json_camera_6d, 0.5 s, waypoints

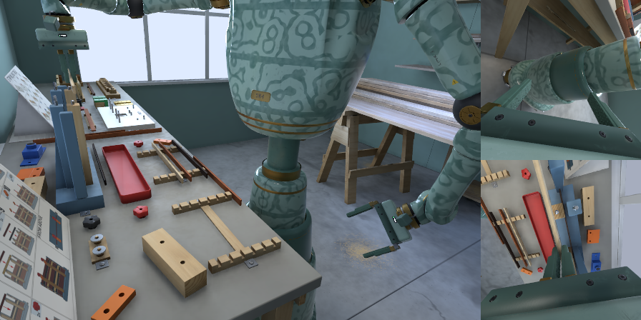R -459 -222 800, -3 92 39, -87 17 -47, 5. L 345 214 857, -77 45 45, -21 -85 49, 110. Base. Camera 1258, 4 -92 -39
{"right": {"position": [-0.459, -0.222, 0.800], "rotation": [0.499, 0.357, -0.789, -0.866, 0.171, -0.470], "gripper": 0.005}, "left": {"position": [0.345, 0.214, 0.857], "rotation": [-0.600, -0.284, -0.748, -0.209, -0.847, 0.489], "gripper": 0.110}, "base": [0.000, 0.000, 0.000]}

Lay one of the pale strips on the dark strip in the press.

{"right": {"position": [-0.490, -0.194, 0.814], "rotation": [0.499, 0.326, -0.803, -0.866, 0.164, -0.472], "gripper": 0.000}, "left": {"position": [0.345, 0.214, 0.856], "rotation": [-0.600, -0.284, -0.748, -0.209, -0.847, 0.489], "gripper": 0.110}, "base": [0.000, 0.000, 0.000]}
